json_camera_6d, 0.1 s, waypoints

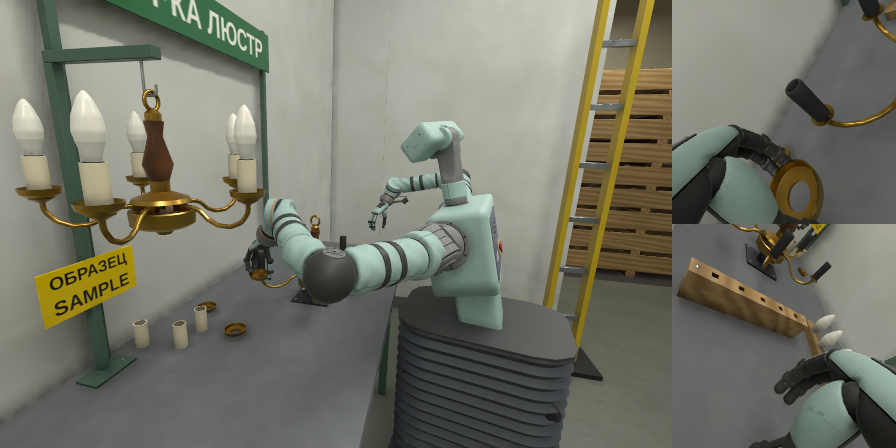R 194 14 1546, -2 97 24, -83 12 -54, 46, tips 13 10 105, 20 68 105, 5 68 106. L -204 133 913, -1 97 23, 79 15 -60, 50, tips 13 -8 104, 20 -71 105, 5 -71 105. Base. Camera 498, 2 -97 -24
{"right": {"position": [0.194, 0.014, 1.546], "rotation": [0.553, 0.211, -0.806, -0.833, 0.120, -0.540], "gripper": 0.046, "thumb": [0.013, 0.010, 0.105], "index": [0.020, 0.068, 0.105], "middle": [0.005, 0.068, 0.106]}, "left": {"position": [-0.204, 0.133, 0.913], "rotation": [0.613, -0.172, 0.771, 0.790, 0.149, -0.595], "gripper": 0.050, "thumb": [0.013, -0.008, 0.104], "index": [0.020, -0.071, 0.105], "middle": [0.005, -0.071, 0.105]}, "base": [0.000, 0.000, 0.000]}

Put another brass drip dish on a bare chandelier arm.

{"right": {"position": [0.195, 0.014, 1.546], "rotation": [0.553, 0.215, -0.805, -0.833, 0.117, -0.541], "gripper": 0.046, "thumb": [0.012, 0.009, 0.105], "index": [0.020, 0.068, 0.105], "middle": [0.005, 0.069, 0.106]}, "left": {"position": [-0.207, 0.108, 0.926], "rotation": [0.659, -0.166, 0.734, 0.752, 0.170, -0.637], "gripper": 0.036, "thumb": [0.013, -0.018, 0.103], "index": [0.020, -0.066, 0.105], "middle": [0.005, -0.066, 0.104]}, "base": [0.000, -0.001, 0.000]}
